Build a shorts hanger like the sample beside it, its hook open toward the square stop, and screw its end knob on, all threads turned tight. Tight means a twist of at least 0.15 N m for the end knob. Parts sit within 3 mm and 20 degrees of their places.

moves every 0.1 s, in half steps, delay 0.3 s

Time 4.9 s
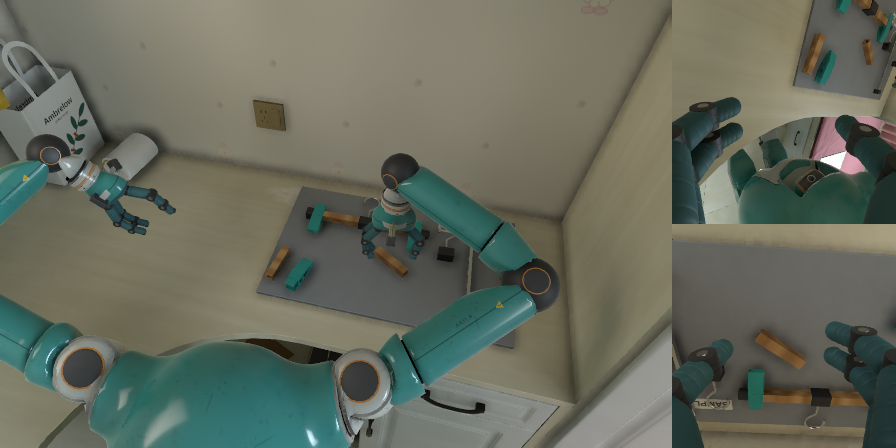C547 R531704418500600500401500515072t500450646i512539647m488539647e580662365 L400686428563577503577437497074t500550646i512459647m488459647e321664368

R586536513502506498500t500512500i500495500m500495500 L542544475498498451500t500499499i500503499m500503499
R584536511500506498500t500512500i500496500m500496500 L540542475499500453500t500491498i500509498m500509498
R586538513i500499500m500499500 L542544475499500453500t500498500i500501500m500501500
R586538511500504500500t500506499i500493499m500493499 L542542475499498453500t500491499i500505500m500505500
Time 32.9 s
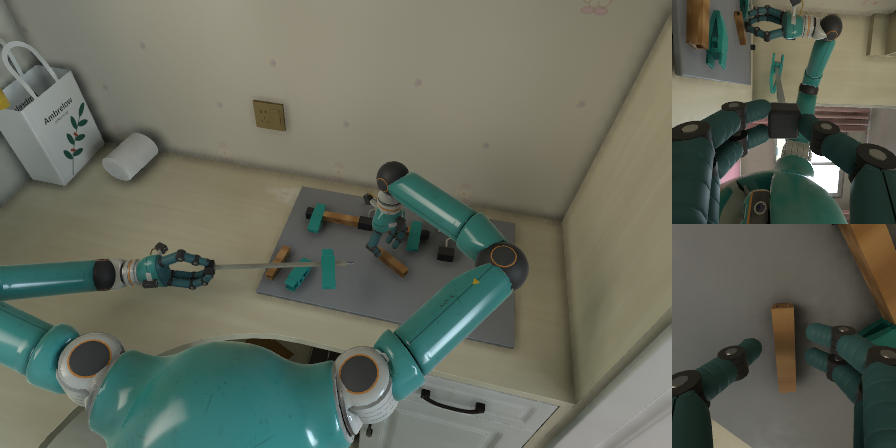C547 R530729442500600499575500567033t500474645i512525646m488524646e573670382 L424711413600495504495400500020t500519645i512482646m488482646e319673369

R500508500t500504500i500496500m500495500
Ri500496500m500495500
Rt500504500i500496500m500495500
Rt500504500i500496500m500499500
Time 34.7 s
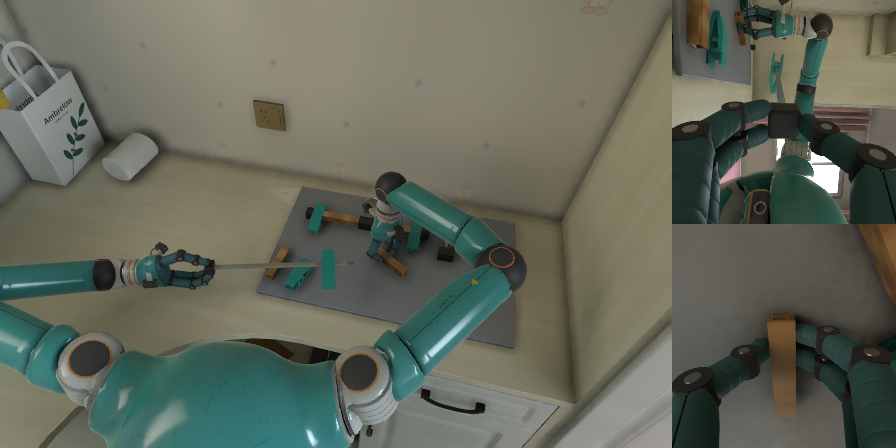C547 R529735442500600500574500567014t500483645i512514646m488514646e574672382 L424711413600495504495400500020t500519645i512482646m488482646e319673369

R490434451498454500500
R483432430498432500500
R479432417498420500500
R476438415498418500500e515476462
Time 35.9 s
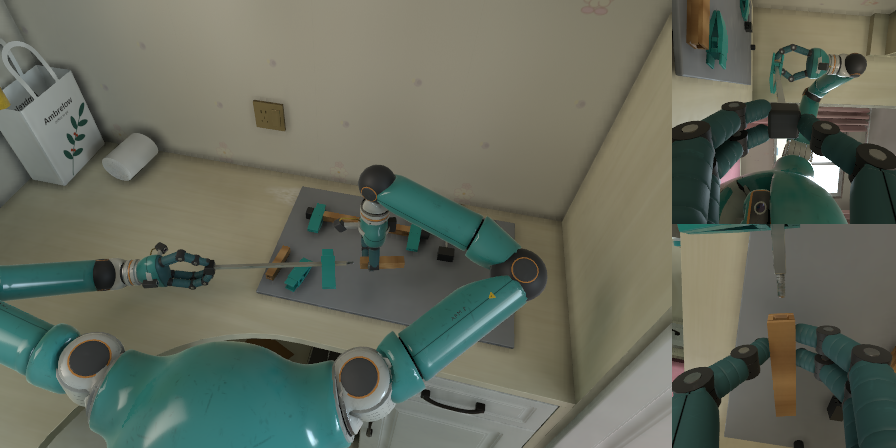C547 R518709416500600499496501600014t500483645i512514646m488514646e577663373 L424711413600495504495400500020t500519645i512482646m488482646e319673369

R498500500
R498500500502500500500
R496500501
R492500502502498498500
R488500500502498498500
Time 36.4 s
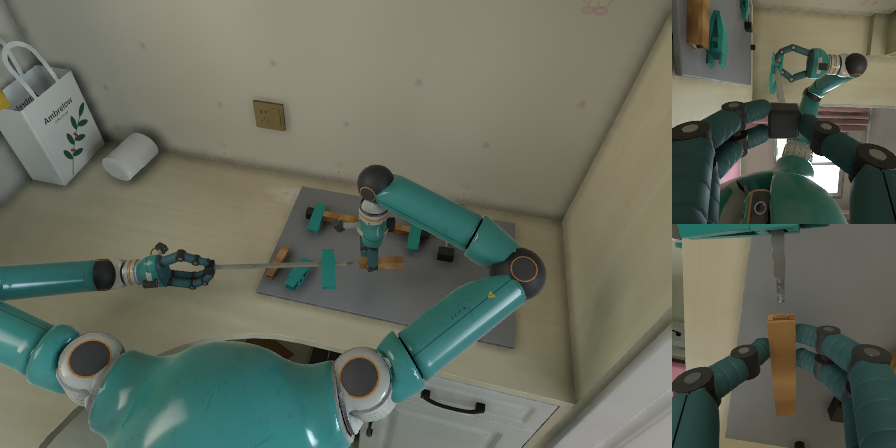C547 R517709416500600499497501600014t500483645i512514646m488514646e577663373 L424711413600495504495400500020t500519645i512482646m488482646e319673369

R484500499504498497500
R479500498
R473500499
R467500499
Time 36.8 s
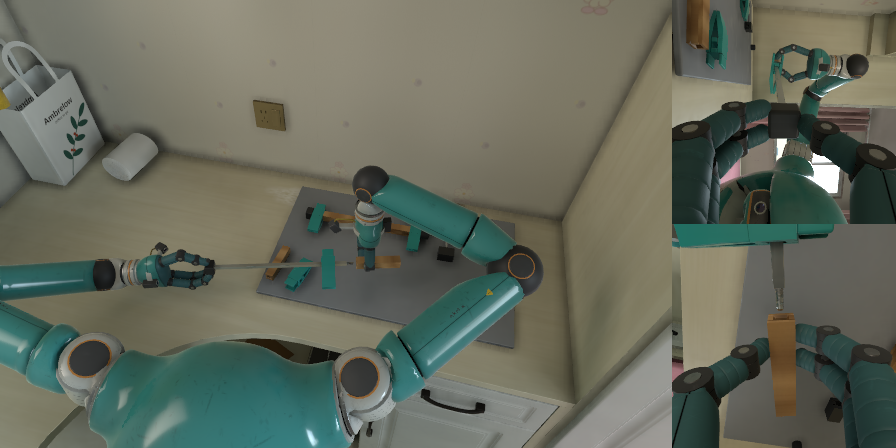C547 R516709416501600501496499600014t500483645i512514646m488514646e576663375 L424711413600495504495400500020t500519645i512482646m488482646e319673369

R459500498
R444500497
R430500498e456486546
R422500498e447480548
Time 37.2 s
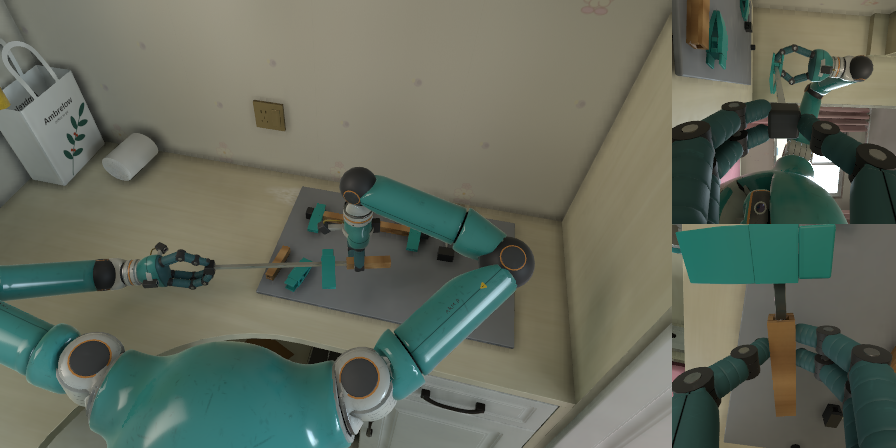C547 R509709416502600502495499600014t500483645i512514646m488514646e573662379 L424711413600495504495400500020t500519645i512482646m488482646e319673369

R418500497
R422500496
R428498497
R446498497
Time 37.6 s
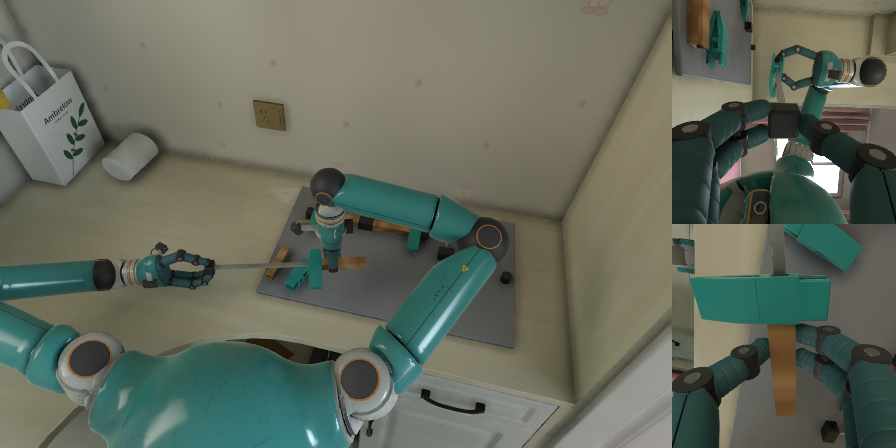C547 R494709416502600501495499600014t500483645i512514646m488514646e564660388 L424711413600495504495400500020t500519645i512482646m488482646e319673369

R465500497
R484500499
hold
Rt500523489m500479490
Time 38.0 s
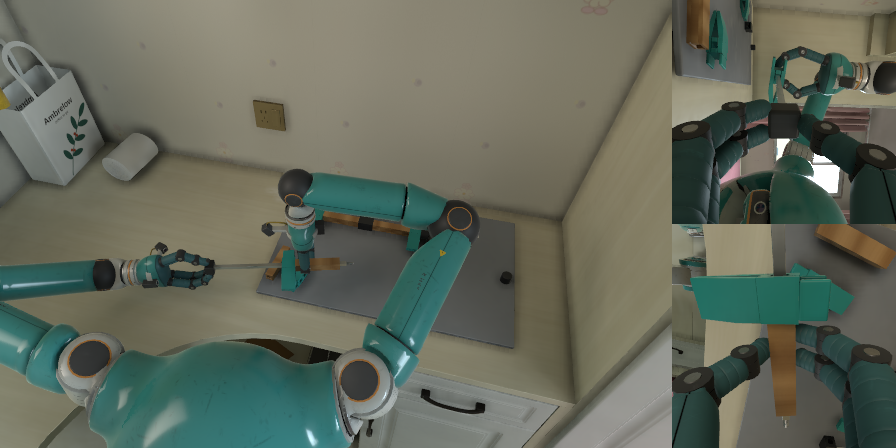C547 R481708415502600501495499600014t500483645i512514646m488514646e552658397 L424711413600495504495400500020t500519645i512482646m488482646e319673369

hold
Rt500518492i500487495m500484493
R498500500t500506498i500495499m500494498
R496500501t500499500i500501500m500501500
R496498499t500498500i500502500m500502500
R498494498t500497500i500503500m500503500
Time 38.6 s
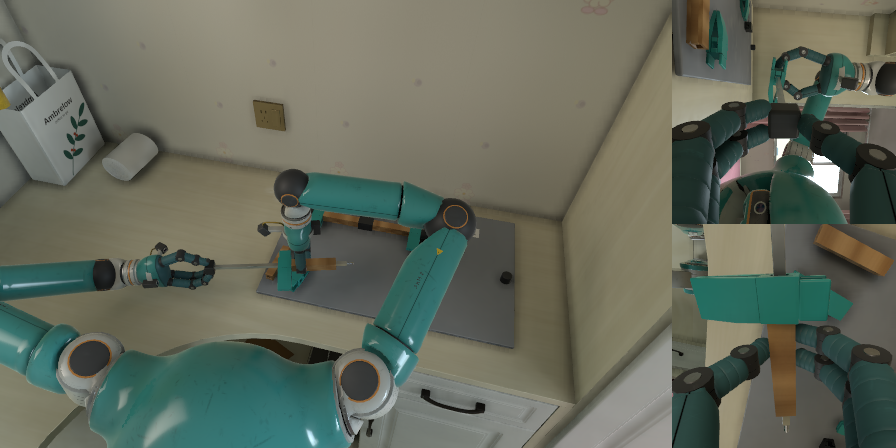C547 R479708415501600502495498600014t500483645i512514646m488514646e551658398 L424711413600495504495400500020t500519645i512482646m488482646e319673369

R498474500t500497500i500504500m500504500
R500456502t500488500i500513500m500514500
R511460502500502500500t500488500i500514500m500515500
R526474507500504500500 Lm500518493
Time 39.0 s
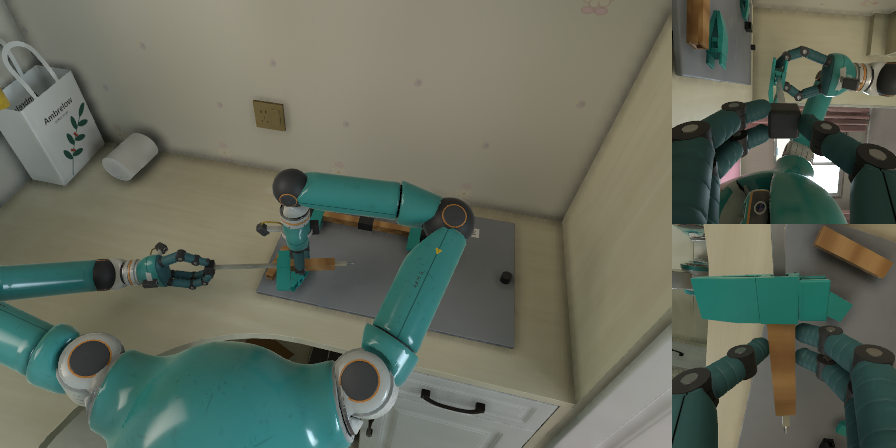C547 R479708415501600502495499600019t500480645i512517646m488516647e550657398 L424711413600495504495400500020t500519645i512482646m488482646e319673369

R557484517498506500500
R585488527498508500500m500502500e559508459
R607494533500510500500i500501500e569512449
R618500535500510500500e568518445
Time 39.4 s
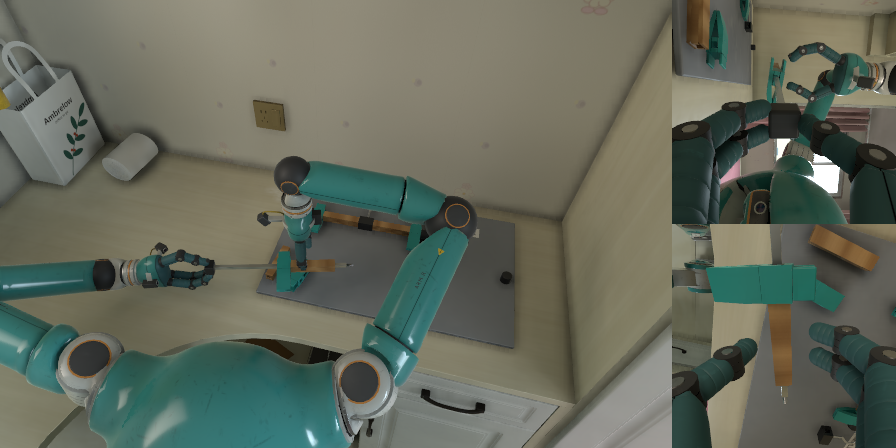C547 R481700416501600502497498600044t500468645i512530647m488530647e551655396 L424711413600495504495400500020t500519645i512482646m488482646e319673369

R620512536500510500500
R618524537500508500500
R616534537500510500500
R614542536500510500500
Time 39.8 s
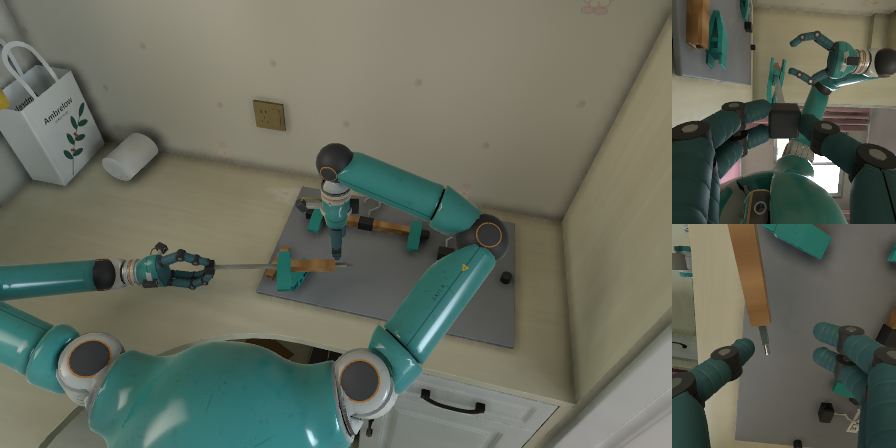C547 R502699422501600501503499600047t500467645i512532647m488532647e565658386 L424711413600495504495400499020t500519645i512482646m488482646e319673369

R614546536500510500500
R612546536500510500500e526518466
R612546536500510500500e520512469
R611546534500510498500
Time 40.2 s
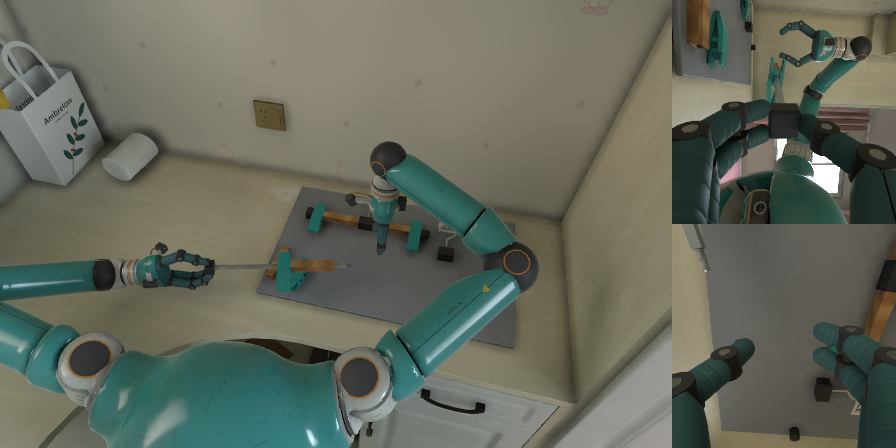C547 R528706430500600500510500599048t500467645i512532647m488532647e576664376 L424711413600496504496400500020t500519645i512482646m488482646e319673369

R607544533500508498500
R598540531502508500500
R576530523502506500500
R546518515502504500500
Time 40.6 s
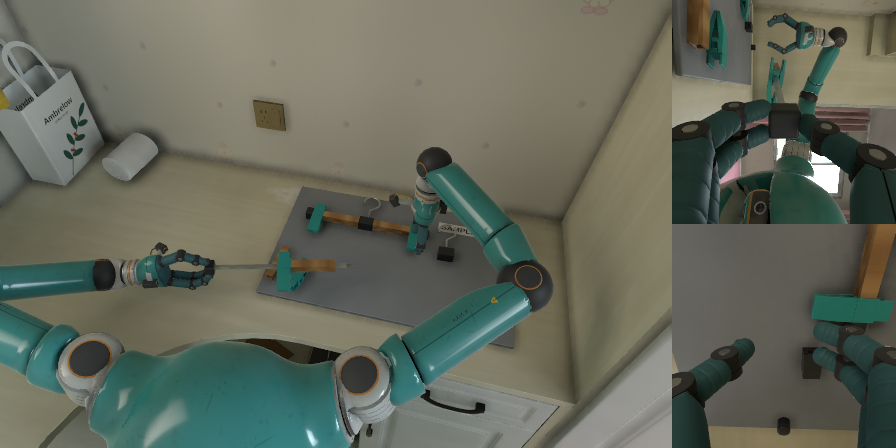C547 R552716437500600499518501598048t500467645i512532647m488532647e580668370 L424711413600496504496400500020t500519645i512482646m488482646e319673369

R522508508
hold
hold
hold
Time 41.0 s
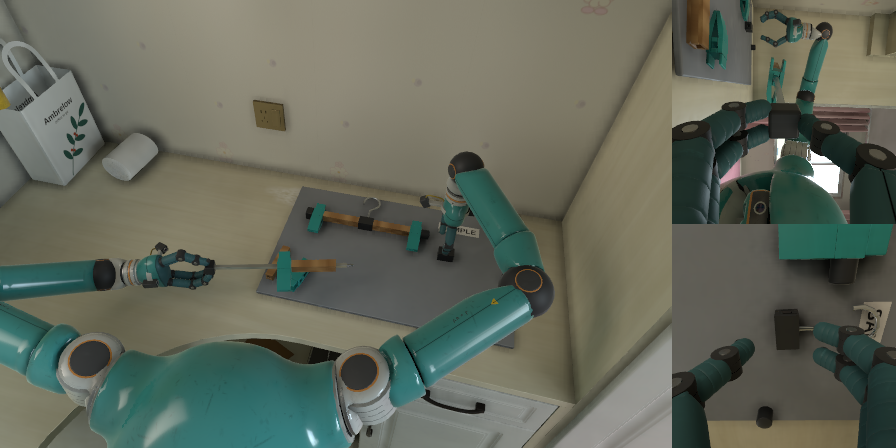C547 R569722442500600500522500598048t500467645i512532647m488532647e581671369 L424711413600496504496400500020t500519645i512482646m488482646e319673369

R498510500t500505500i500495500m500495500
R498522500
R500538498i500495500m500495500
R500546498500502500500t500505500i500495500m500495500
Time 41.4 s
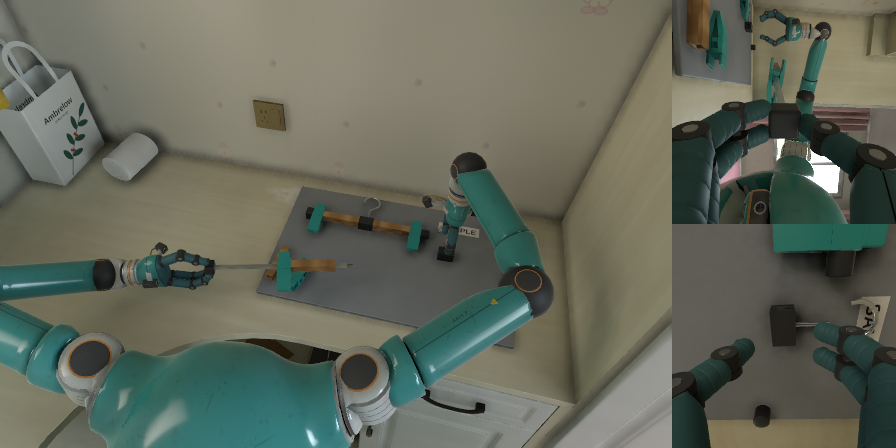C547 R570723442500600500522500597047t500467645i512532647m488532647e581671369 L424711413600495504495400500020t500519645i512482646m488482646e319673369

R500542498t500505500i500495500m500495500
R500528500t500505500i500495500m500495500
R500514500t500505500i500495500m500495500
Rt500505500i500495500m500495500
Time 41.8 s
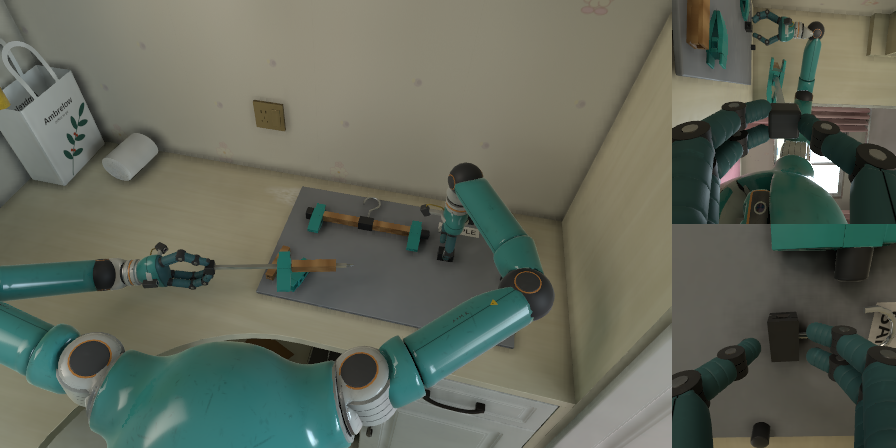C547 R569731442500600500523500597035t500473645i512525647m488526647e582673369 L424711413600496504496400500020t500519645i512482646m488482646e319673369

Rt500505500i500495500m500495500
Rt500499500i500495500m500495500
R500498498t500506498i500496498m500495498
R502490498t500516494i500489496m500489496
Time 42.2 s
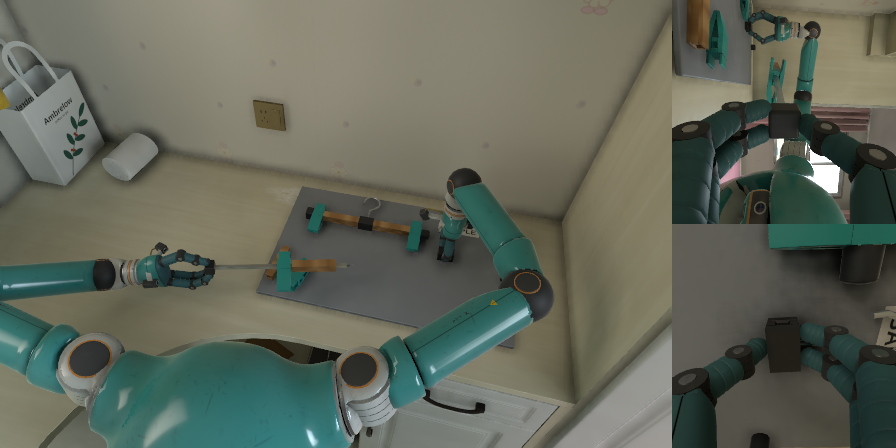C547 R569734442500600500523500597023t500479646i512520647m488520647e582674369 L424711413600495504495400500020t500519645i512482646m488482646e319673369

R502480498t500525489i500484493m500483493
R491464494498498500500t500525488i500482493m500482493
R477452486498496500500t500525488i500481492m500481492
R452450473500492500500t500524489e501478485
R428456460500490500500
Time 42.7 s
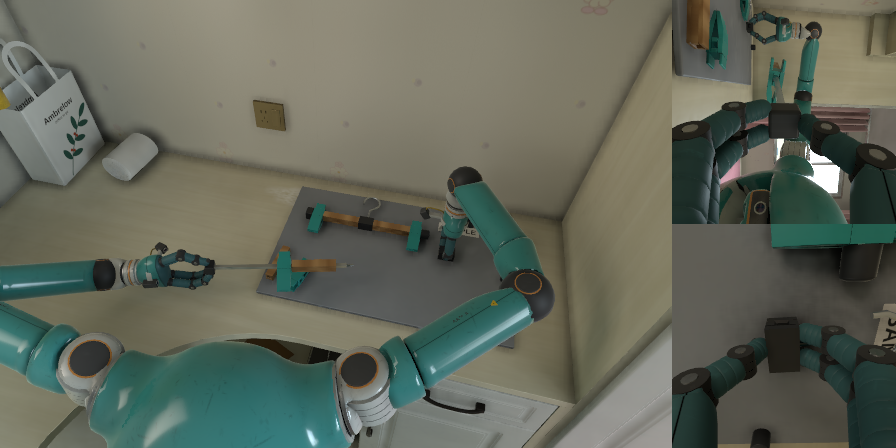C547 R570732442500600500523500597020t500481645i512518646m488518646e582673369 L424711413600495504496400500020t500519645i512482646m488482646e319673369

R412460451498486500500
R406466448498484502500
R403468446498484502500
R401468445498484502500
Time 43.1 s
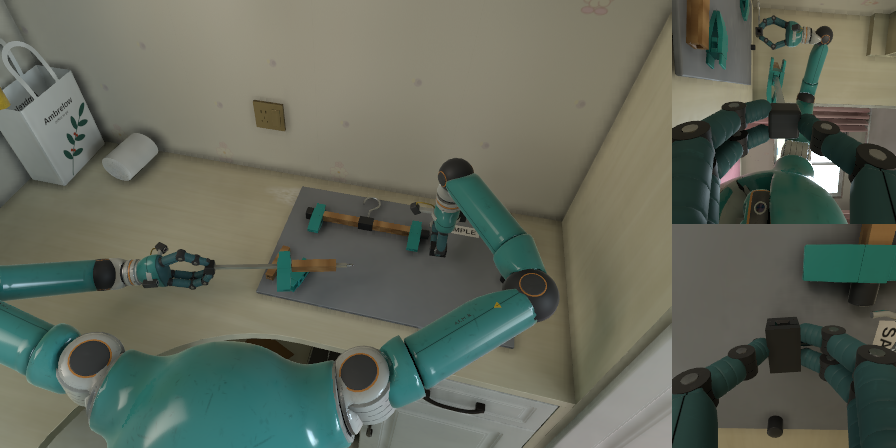C547 R560722437500600500518500598020t500481645i512518646m488518646e582670366 L424711413600495504495400500020t500519645i512482646m488482646e319673369

R401470445498484502500
R404470448498486502500e486482519
R414476461498488502500
R429482472498492502500
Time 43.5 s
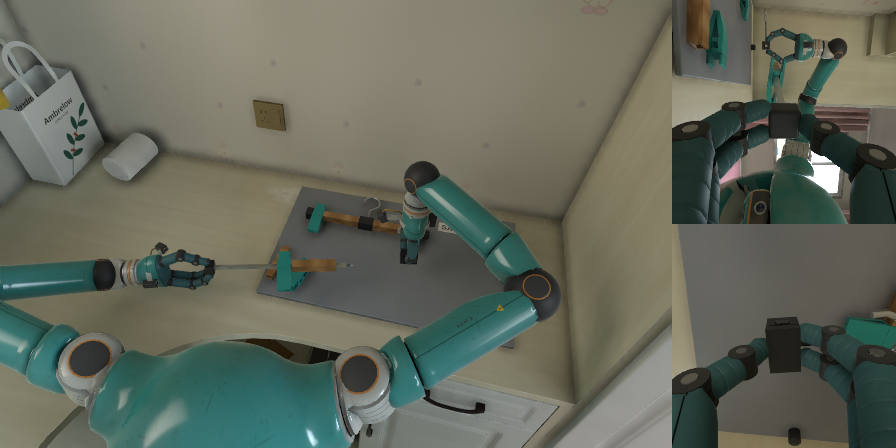C547 R539715425499600499506501600020t500481645i512518646m488518646e582667366 L424711413600495504495400500020t500519645i512482646m488482646e319673369

R452492485
R470498494
R487500499
hold
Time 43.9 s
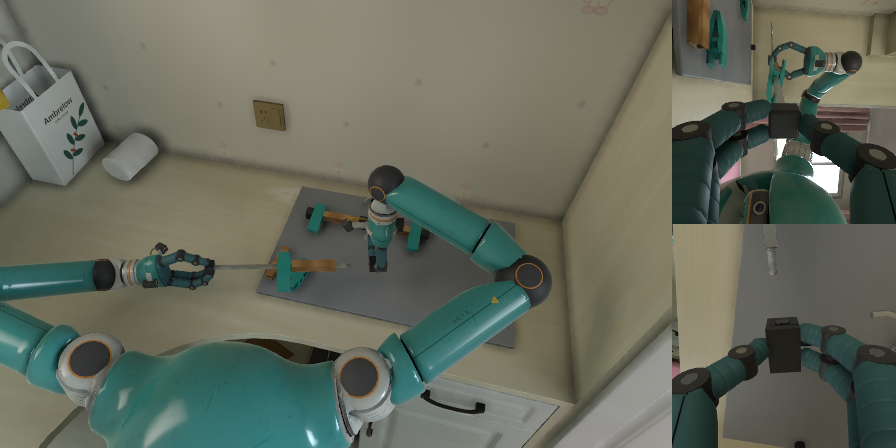C547 R520710417498600498497502600020t500481645i512518646m488518646e578664371 L424711413600495504495400500020t500519645i512482646m488482646e319673369

hold
R498498500
R496498501 Lt500474487m500518494
R492498502502500500500
R490498500504500499500
